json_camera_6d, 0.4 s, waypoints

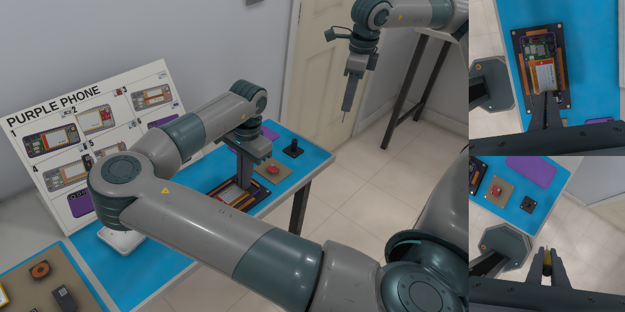R 320 -145 1000, -1 75 66, 41 -60 69, 14. L 27 71 932, 0 75 66, -69 -48 54, 3. Base. Camera 1545, 0 -75 -66
{"right": {"position": [0.320, -0.145, 1.000], "rotation": [-0.914, -0.271, 0.303, 0.407, -0.600, 0.689], "gripper": 0.014}, "left": {"position": [0.027, 0.071, 0.932], "rotation": [-0.724, 0.450, -0.522, -0.690, -0.478, 0.544], "gripper": 0.003}, "base": [0.000, 0.000, 0.000]}

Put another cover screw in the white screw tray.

{"right": {"position": [0.320, -0.145, 1.000], "rotation": [-0.914, -0.271, 0.303, 0.407, -0.601, 0.688], "gripper": 0.000}, "left": {"position": [-0.111, 0.106, 0.862], "rotation": [-0.663, 0.491, -0.565, -0.749, -0.437, 0.499], "gripper": 0.006}, "base": [0.000, 0.000, 0.000]}
